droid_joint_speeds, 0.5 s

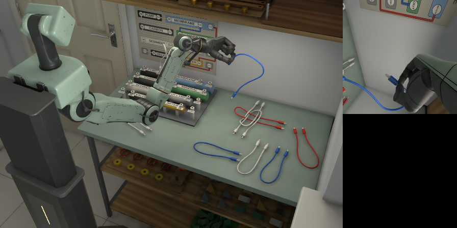R joints 13 46 91 -33 -73 -50, 780 -325 317, 6 -90 -42, 100 5 2, 0, tips 23 46 129, 25 63 130, 8 54 76, -13 52 68. Torso joints 565. Base. Camera -627 -809 1249, 65 39 -65, 48 -88 -4

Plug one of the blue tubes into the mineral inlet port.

[-0.03, 0.02, 0.09, -0.14, 0.01, -0.16, 1.00, -0.004, -0.026, 0.018, -0.007, 0.022, 0.019, 0.000, 0.002, -0.006, 0.000, 0.002, -0.004, 0.000, 0.000, 0.000, 0.000]
